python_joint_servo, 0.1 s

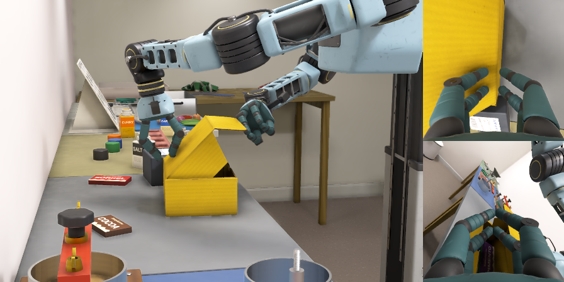R joints -24 55 -27 128 125 -33 -67, 269 -36 165, 16 98 -14, 58 2 82, 0, tips 18 -4 130, 19 10 130, -19 5 131, -19 -8 131. L joints 69 -3 -80 54 76 -92 -122, 476 -44 113, -19 -1 -98, 98 4 -19, 17, tips 19 17 131, 19 -16 131, -19 -16 131, -19 17 131. Torso joints 764. Base. Camera 450 1366 385, -6 -98 -17, -100 6 0
right.servo_j([-0.417, 0.961, -0.473, 2.242, 2.179, -0.584, -1.169])
right.gripper.move(0.000)
right.move_thumb(0.018, -0.004, 0.130)
right.move_index(0.019, 0.010, 0.130)
right.move_middle(-0.019, 0.005, 0.131)
right.move_ring(-0.019, -0.008, 0.131)
left.servo_j([1.206, -0.050, -1.396, 0.947, 1.326, -1.610, -2.121])
left.gripper.move(0.017)
left.move_thumb(0.019, 0.017, 0.131)
left.move_index(0.019, -0.016, 0.131)
left.move_middle(-0.019, -0.016, 0.131)
left.move_ring(-0.019, 0.017, 0.131)
torso.move(0.764)
base.move(0.000, 0.000, 0.000)

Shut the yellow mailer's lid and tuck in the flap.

right.servo_j([-0.364, 0.873, -0.504, 2.117, 2.168, -0.650, -1.225])
right.move_thumb(0.018, -0.002, 0.130)
right.move_index(0.019, 0.007, 0.129)
right.move_middle(-0.019, 0.002, 0.129)
right.move_ring(-0.019, -0.004, 0.129)
left.servo_j([1.206, -0.052, -1.396, 0.941, 1.326, -1.609, -2.124])
left.gripper.move(0.020)
left.move_index(0.019, -0.018, 0.131)
left.move_middle(-0.019, -0.017, 0.132)
